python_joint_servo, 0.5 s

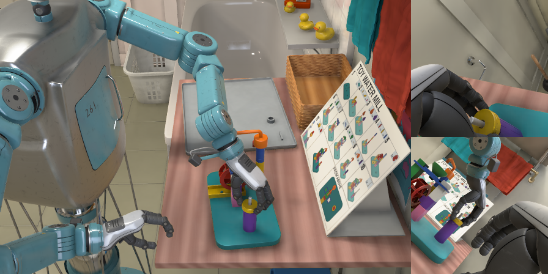R joints 40 74 -110 130 -80 -57 124, 310 -205 98, 60 30 -74, 66 34 67, 36, tips 15 21 125, 21 72 125, 5 73 126. L joints 73 5 -92 81 37 -64 64, 504 -75 102, 0 1 -100, -92 39 0, 31, tips 16 -23 124, 21 -69 125, 4 -69 125. Torso joints 398. Base. Camera 579 -925 930, -16 79 -59, 98 18 -4
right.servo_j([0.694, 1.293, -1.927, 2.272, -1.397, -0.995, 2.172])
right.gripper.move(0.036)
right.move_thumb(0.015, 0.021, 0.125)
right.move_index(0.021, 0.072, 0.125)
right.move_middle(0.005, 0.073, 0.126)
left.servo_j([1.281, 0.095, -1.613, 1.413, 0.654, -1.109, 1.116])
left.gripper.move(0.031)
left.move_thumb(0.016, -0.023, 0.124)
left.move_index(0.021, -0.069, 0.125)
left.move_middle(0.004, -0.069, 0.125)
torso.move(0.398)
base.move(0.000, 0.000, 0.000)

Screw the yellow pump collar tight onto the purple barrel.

right.servo_j([0.695, 1.294, -1.926, 2.275, -1.394, -0.994, 2.169])
right.move_index(0.021, 0.073, 0.125)
right.move_middle(0.004, 0.072, 0.125)
left.servo_j([1.352, 0.148, -1.644, 1.208, 1.457, -0.738, -0.188])
left.gripper.move(0.016)
left.move_thumb(0.017, -0.039, 0.121)
left.move_index(0.020, -0.060, 0.123)
left.move_middle(0.004, -0.064, 0.123)
